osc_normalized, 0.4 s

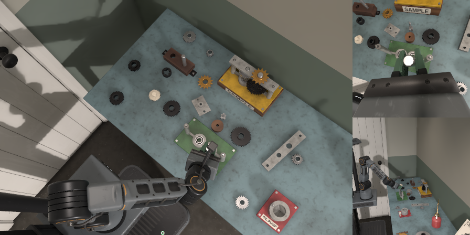R 458 -175 143, 75 26 -61, 35 -94 2, 19. Base. Camera 287 -322 1251, 16 26 -95, 65 -76 -10

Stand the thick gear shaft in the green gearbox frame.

[0.072, 0.045, -0.017, 0.000, 0.000, 0.000, 1.00, 0.000, 0.000, 0.000]
